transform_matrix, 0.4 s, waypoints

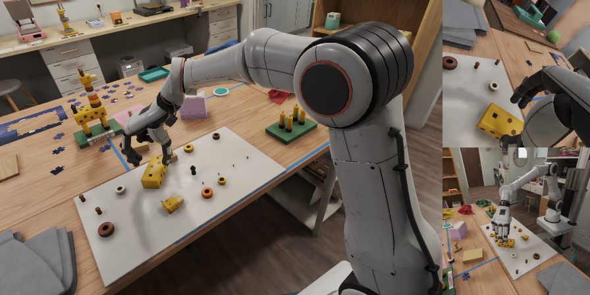R 669 205 85, 2 4 -100, 59 81 4, 67, tips 21 22 176, 34 111 178, 9 111 178, -14 57 94, -31 55 85. Base. Camera 36 286 586, 69 -36 -63, -50 -86 -7
matrix: -0.806 0.592 0.022 0.669 0.592 0.805 0.035 0.205 0.003 0.041 -0.999 0.085; gripper: 0.067; thumb: 0.021 0.022 0.176; index: 0.034 0.111 0.178; middle: 0.009 0.111 0.178; ring: -0.014 0.057 0.094; little: -0.031 0.055 0.085
base: 0.000 0.000 0.000

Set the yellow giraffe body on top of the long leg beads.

matrix: -0.807 0.590 0.028 0.673 0.591 0.806 0.031 0.203 -0.004 0.042 -0.999 0.049; little: -0.030 0.056 0.084
